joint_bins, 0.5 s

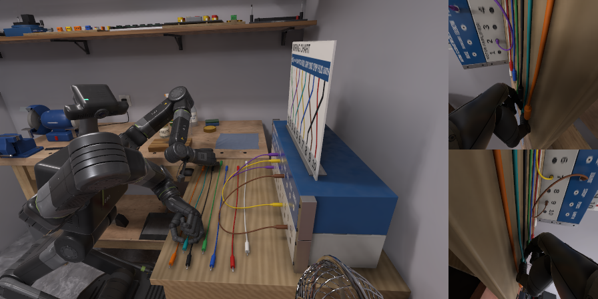R joints 144 18 -127 131 73 -103 82, 443 -215 4, 2 -81 -59, 100 2 1, 0, tips 17 36 106, 18 58 108, 6 43 69, -10 40 61, -21 40 55. L joints 142 33 -128 136 63 -107 75, 442 276 3, 1 80 -59, -100 1 -1, 0, tips 17 -35 106, 19 -57 108, 7 -44 67, -10 -40 60, -21 -39 54. Torso joints 137. Base. Camera 612 -694 513, -9 91 -41, 100 8 -4

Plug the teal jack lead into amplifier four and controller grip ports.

128 128 128 128 128 128 128 1 128 128 128 128 128 128 128 129 123 128 130 125 127 129 126 128 128 128 128 128 128 128 0 128 128 128 128 128 128 128 127 125 127 126 126 127 126 126 128 128 128 128
